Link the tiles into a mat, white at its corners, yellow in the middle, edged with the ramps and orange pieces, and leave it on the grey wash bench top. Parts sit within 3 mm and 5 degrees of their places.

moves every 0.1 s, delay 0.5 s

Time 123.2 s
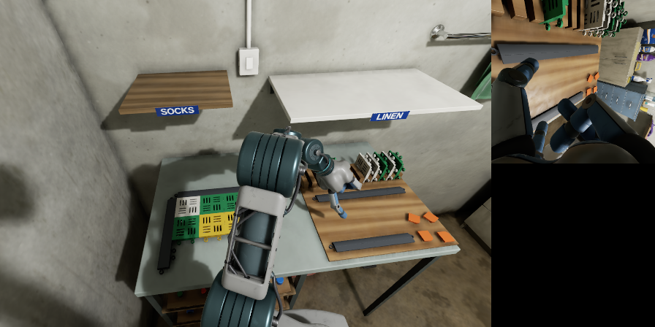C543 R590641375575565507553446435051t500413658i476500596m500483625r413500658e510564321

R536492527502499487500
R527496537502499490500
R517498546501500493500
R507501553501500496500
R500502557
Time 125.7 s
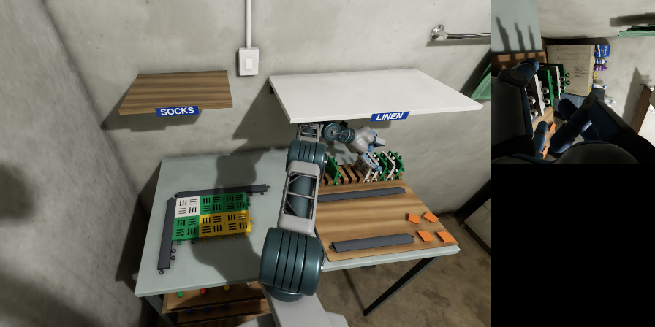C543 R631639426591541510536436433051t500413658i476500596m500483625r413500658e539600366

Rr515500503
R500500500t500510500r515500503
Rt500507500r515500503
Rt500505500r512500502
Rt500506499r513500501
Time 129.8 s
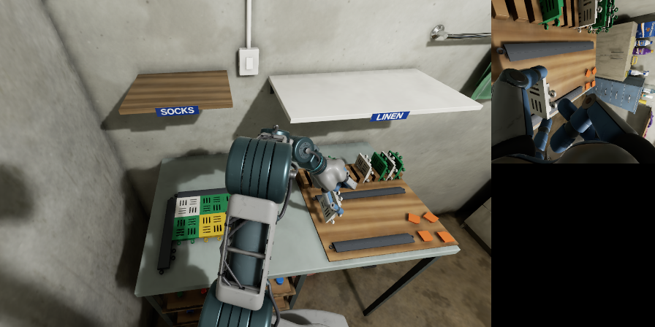C543 R573637370569572507554455429035t500429658i476500596m500483625r426500660e501560310

R455513465500496519500
R454514467499496519500
R452514471498495519500
R450514476496495518500
R448514481495496517500
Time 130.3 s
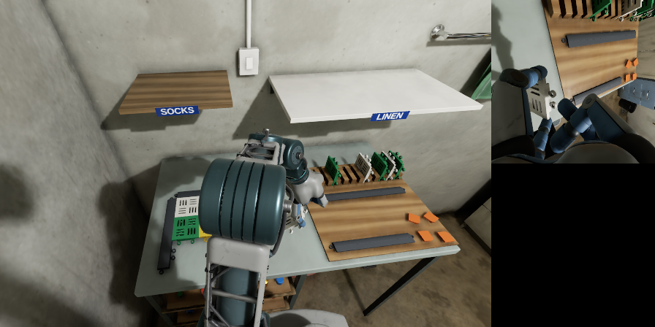C543 R546643357542590512564480426035t500429658i476500596m500483625r426500660e496553287

R445514487494496516500
R444514491494496515500
R444514494493496515500
R444514496493496515500
R445516499493496514500e502507522
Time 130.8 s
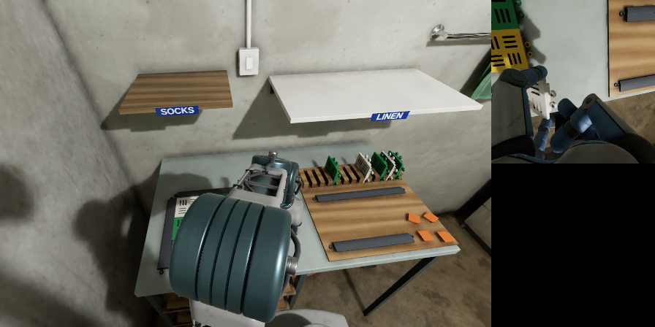C543 R521650341512599512573499431035t500429658i476500596m500483625r426500660e494550274

R447519501494496512500
R455520504496497510500
R464520509498498507500
R476517509499498504500
R486512507
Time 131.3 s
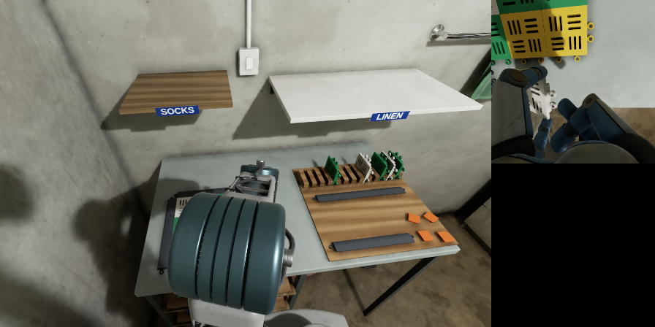C543 R492658336487599501575511435035t500429658i476500596m500483625r426500660e494551279

R494506505
R498502502500500501500
hold
R500500501500500501500
hold
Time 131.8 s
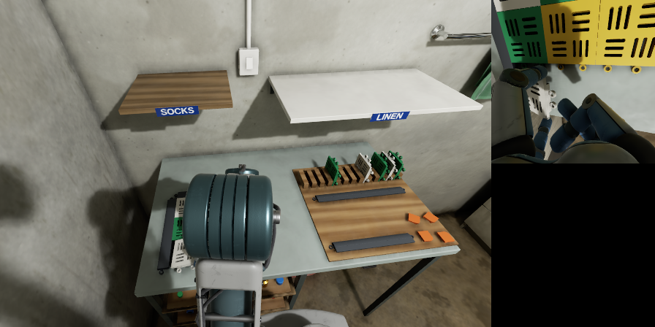C543 R473668339476597495576516437035t500429658i476500596m500483625r426500660e493556291

hold
hold
R500502500500499502500
R500504501500499504500
R501507502500498506500
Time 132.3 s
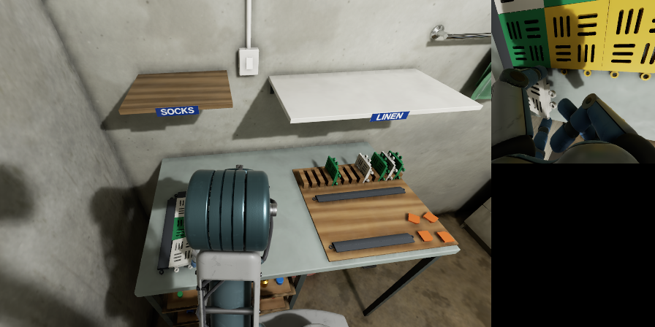C543 R472669340475597495576516437035t500429658i476500596m500483625r426500660e493556292

R500509502500498507500
R500509502500498508500
R500507502500499507500
R501507501500499505500
R500507501
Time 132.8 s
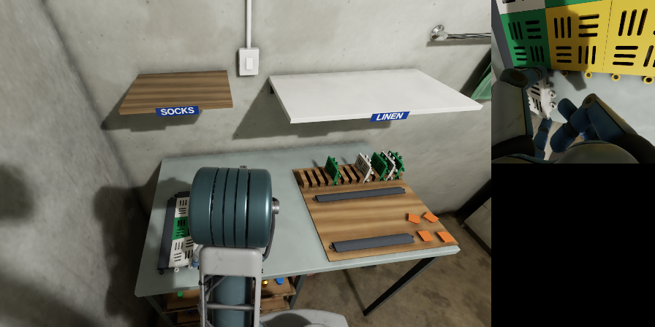C543 R472671340469595494576521439035t500429658i476500596m500483625r426500660e494557295

R499505502
R499502503500500499500
R499500502500500498500
R498498501500500497500
R498498500500500497500
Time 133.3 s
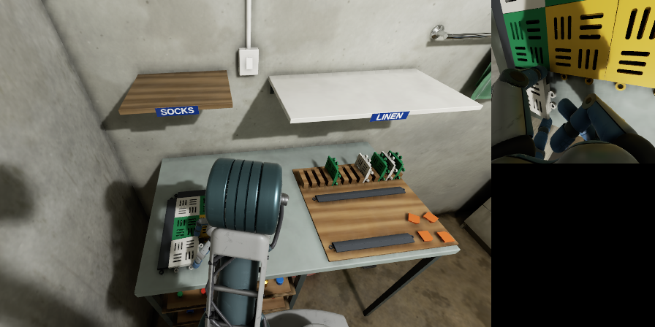C543 R471675341461592493575528440035t500429658i476500596m500483625r426500660e498560301

R499499500501500498500
hold
hold
Rt500490500r497500500
Rt500491501r498500501
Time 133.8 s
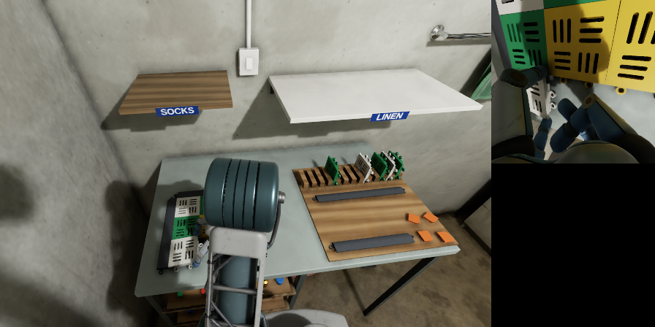C543 R470675342464593493576525440035t500429658i476500596m500483625r425500660e496560301

R500499500t500492501r500500502
Rt500492500r499500501
Rt500491499r491500499
Rt500494499r490500497
Rt500497499r491500497
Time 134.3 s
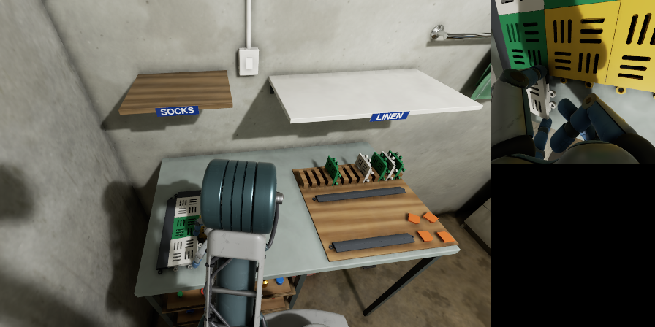C543 R470675342465594494576525441042t500423659i476500596m500483625r424500660e496559300

Rr495500497
hold
hold
R501492499499501497500
R502484498499502495500
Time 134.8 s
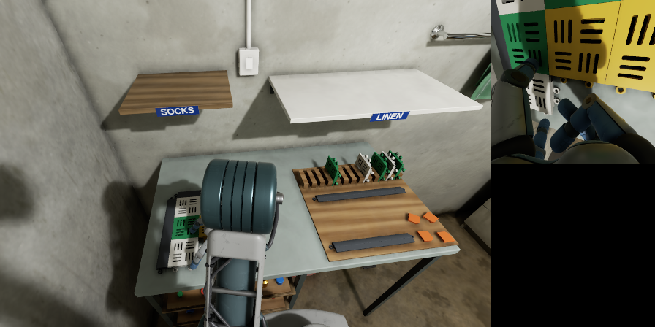C543 R470675342465594494577525441052t500413658i476500596m500483625r415500659e496559300

R506476498500502492500
R513474499500503490500
R524478503501502489500
R534484507501501488500
R544487511501500486500
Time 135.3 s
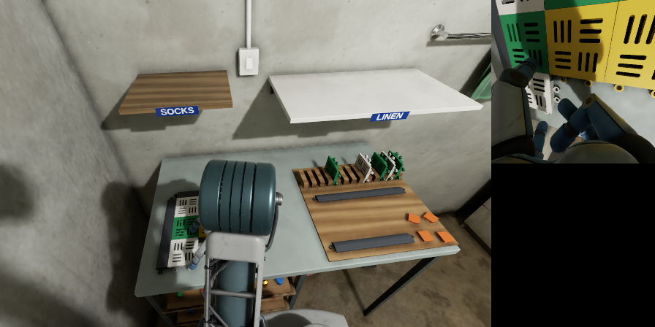C543 R471671341468595494576522439052t500413658i476500596m500483625r413500658e495558297

R550488513501500485500e501501496
R554489513502500484500
R555489513502500483500
R555489514502499483500
R555489515502499483500
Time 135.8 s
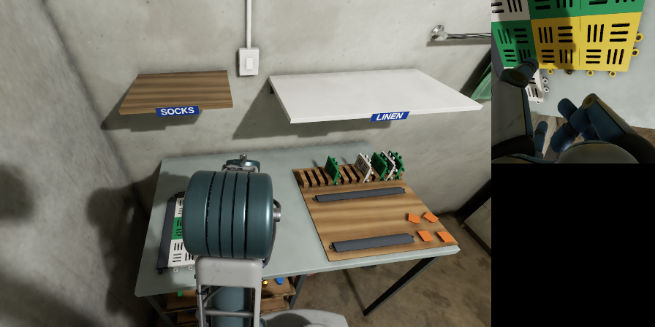C543 R485661343488599496578507437052t500413658i476500596m500483625r413500658e493553288

R555489514502500483500
R555489514502500483500
R555490513502500484500
R556489513502499484500
R556489514502499483500
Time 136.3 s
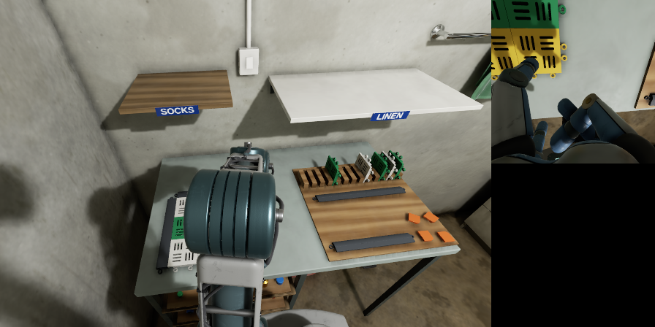C543 R514655350515599500577488438052t500413658i476500596m500483625r413500658e494554290

R556490514502500483500
R555490514502500483500
R556490514502500483500
R556490514502499483500
R556490514502499483500
